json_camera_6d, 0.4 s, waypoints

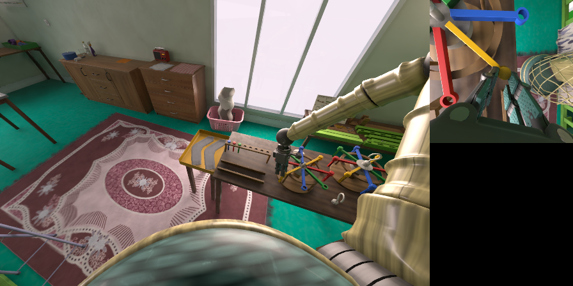R 385 162 840, 15 83 53, -65 49 -58, 22. Base. Head -8 46. Camera 871, 0 -69 -72
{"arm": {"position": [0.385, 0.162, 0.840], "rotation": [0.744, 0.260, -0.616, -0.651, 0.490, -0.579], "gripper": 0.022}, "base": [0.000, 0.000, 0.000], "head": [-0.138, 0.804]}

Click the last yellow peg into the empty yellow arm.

{"arm": {"position": [0.384, 0.162, 0.840], "rotation": [0.743, 0.265, -0.614, -0.651, 0.495, -0.575], "gripper": 0.035}, "base": [0.000, 0.000, 0.000], "head": [-0.135, 0.805]}
